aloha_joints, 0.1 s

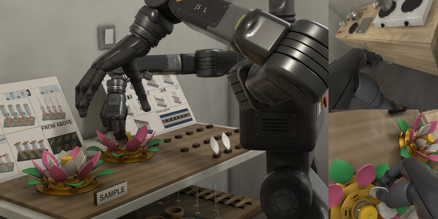R joints 84 37 -83 70 105 -83 -68, 527 -207 95, 2 -25 -97, -17 95 -25, 0, tips 15 39 124, 24 52 126, 7 53 125, -10 43 56, -22 42 51. L joints 67 119 -29 137 96 -86 57, 243 424 316, 0 0 -100, -87 -50 0, 96, tips 15 12 123, 21 -106 124, 4 -106 125, -13 -107 122, -28 -104 102. Torso joints 318. Base. Camera -193 1332 504, 34 -92 -19, -94 -34 -3
[1.163, 2.072, -0.502, 2.391, 1.681, -1.502, 0.987, 1.00, 0.015, 0.012, 0.123, 0.021, -0.106, 0.124, 0.004, -0.106, 0.125, -0.013, -0.107, 0.122, -0.028, -0.104, 0.102, 1.474, 0.643, -1.449, 1.220, 1.838, -1.449, -1.192, 0.00, 0.015, 0.039, 0.124, 0.024, 0.052, 0.126, 0.007, 0.053, 0.125, -0.010, 0.043, 0.056, -0.022, 0.042, 0.051, 0.318, 0.000, 0.000, 0.000]

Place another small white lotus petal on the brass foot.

[1.163, 2.072, -0.502, 2.391, 1.681, -1.502, 0.987, 1.00, 0.015, 0.012, 0.123, 0.021, -0.106, 0.124, 0.004, -0.106, 0.125, -0.013, -0.107, 0.122, -0.028, -0.104, 0.102, 1.471, 0.644, -1.449, 1.217, 1.836, -1.447, -1.196, 0.00, 0.017, 0.051, 0.120, 0.022, 0.047, 0.124, 0.006, 0.048, 0.123, -0.010, 0.044, 0.056, -0.022, 0.042, 0.050, 0.318, 0.000, 0.000, 0.000]
